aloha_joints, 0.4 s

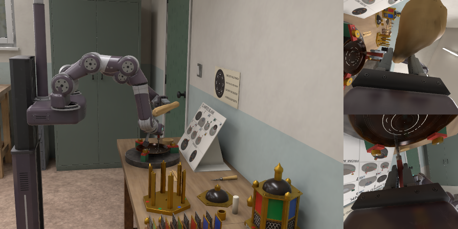R joints 11 52 29 89 -78 -60 12, 520 -83 963, 42 79 -45, -88 47 0, 17. L joints 8 65 40 27 -92 -93 -43, 590 36 1074, 8 -100 1, -1 1 100, 42. Torso joints 813. Base. Camera 169 -1888 1470, 22 95 -22, 98 -22 3
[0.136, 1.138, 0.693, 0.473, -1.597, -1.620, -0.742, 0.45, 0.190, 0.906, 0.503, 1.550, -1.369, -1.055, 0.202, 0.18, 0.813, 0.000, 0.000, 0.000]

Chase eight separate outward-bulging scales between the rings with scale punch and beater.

[0.138, 1.124, 0.703, 0.480, -1.617, -1.605, -0.749, 0.35, 0.180, 1.113, 0.303, 1.281, -1.912, -1.201, 0.473, 0.00, 0.813, 0.000, 0.000, 0.000]
